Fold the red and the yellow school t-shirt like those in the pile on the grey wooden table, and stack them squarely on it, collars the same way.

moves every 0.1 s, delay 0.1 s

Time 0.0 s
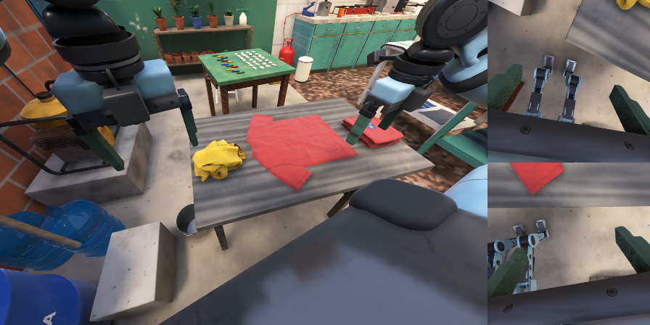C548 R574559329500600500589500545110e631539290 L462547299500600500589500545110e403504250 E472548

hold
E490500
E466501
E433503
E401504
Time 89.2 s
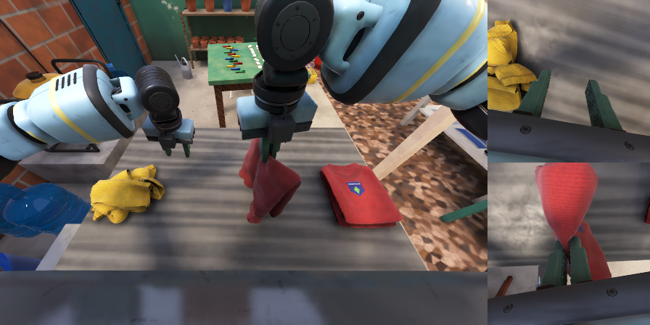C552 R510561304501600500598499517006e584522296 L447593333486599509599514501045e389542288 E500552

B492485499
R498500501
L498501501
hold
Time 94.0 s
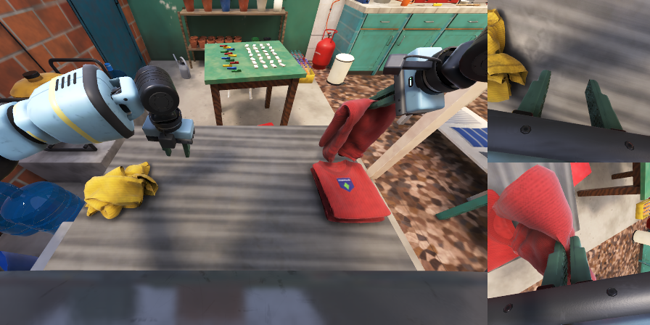C552 R582555345497579562496438578006e634528255 L448593333486599509599514501045e389542288 E500552

hold
hold
hold
hold
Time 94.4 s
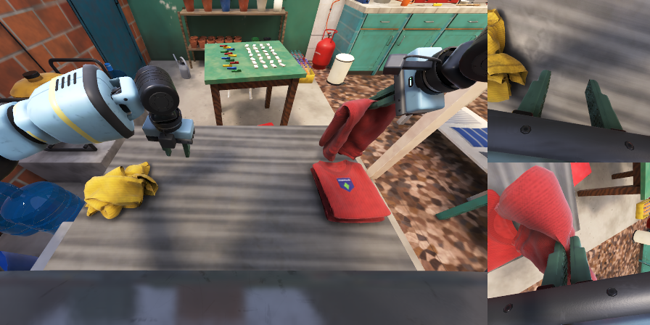C552 R582555345497579562496438578006e634528255 L448593333486599509599514501045e389542288 E500552

hold
hold
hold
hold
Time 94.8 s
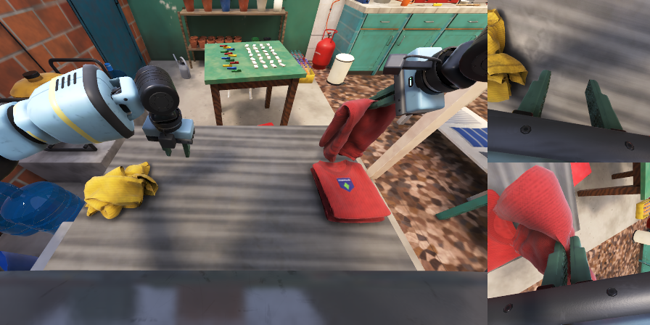C552 R582555345497579562496438578006e634528255 L448593333486599509599514501045e389542288 E500552

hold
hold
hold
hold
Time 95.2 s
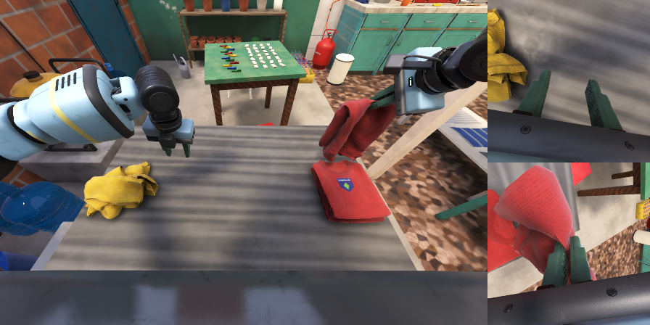C552 R582555345497579562496438578006e634528255 L448593333486599509599514501045e389542288 E500552

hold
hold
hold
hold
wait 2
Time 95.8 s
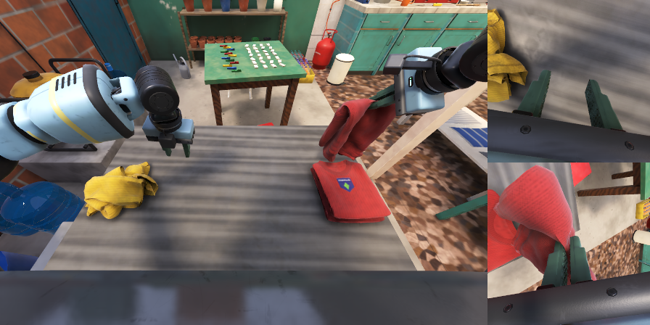C552 R582555345497579562496438578006e634528255 L448593333486599509599514501045e389542288 E500552

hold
R499500504500502500500
R498501509500505500500
R496503513500508500500
R496505515500511500500
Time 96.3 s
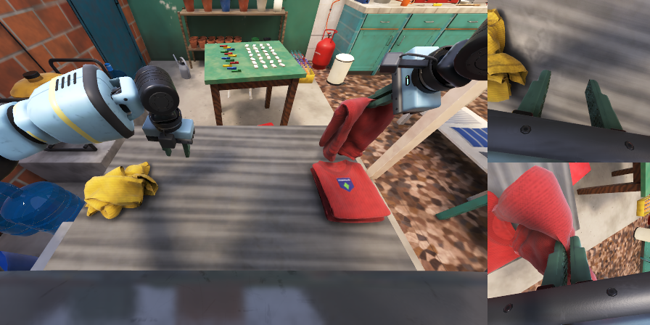C552 R581555347500579562500438579006e632528259 L448593333486599509599514501045e389542288 E500552

R497509514500513500500
R497513510500513500500
R499517505500510500500
R500518499501508500500e497502505
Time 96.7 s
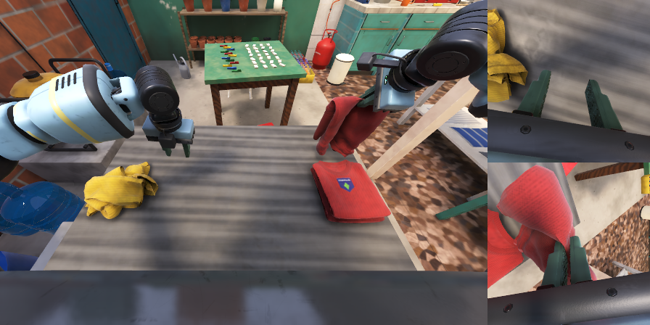C552 R580560352511579560515439578006e628528266 L448593332486599509599514501045e389542288 E500552

R501515490502505499500
R502510481
R502509476502499500500
R502509476502498500500
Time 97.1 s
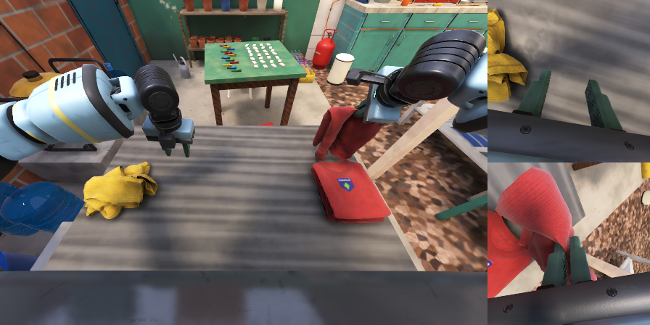C552 R581566347515578561518437575006e631530262 L448593332486599509599514501045e389542288 E500552

R502510478502497500500
R501511480502497500500
R501510482501497500500
R501509484501497500500
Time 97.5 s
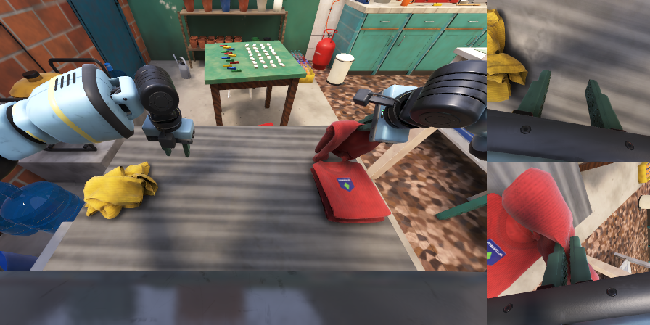C552 R581570338513575564515434574006e635533254 L448593332486599509599514501045e389542288 E500552

R501507488501498500500
R501505491501499500500
hold
hold
